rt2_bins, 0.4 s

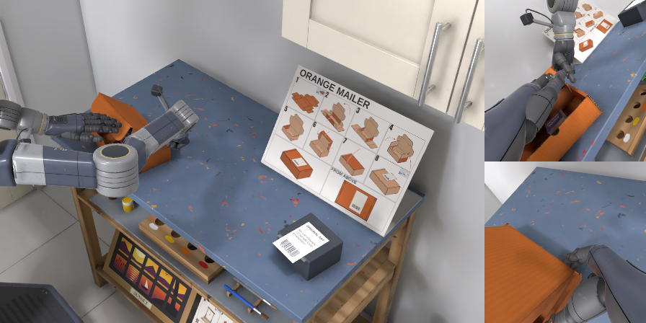R 569 -154 858, -43 52 -74, 90 25 -36, 92, tips 15 -7 125, 24 100 125, 6 100 126, -10 40 66, -21 39 60. L 405 -71 877, 35 -18 -92, -82 42 -39, 30, tips 56 -104 74, 27 -143 97, 5 -153 102, -18 -143 99, -40 -123 85. Base. Camera -169 -1323 2039, 50 54 -68, 74 -67 0

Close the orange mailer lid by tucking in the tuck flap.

0 128 128 128 128 128 128 10 128 128 128 128 128 128 128 128 128 128 128 128 128 128 128 127 128 127 128 128 128 182 128 128 128 128 128 128 128 128 128 128 126 128 128 128 128 128 128 128
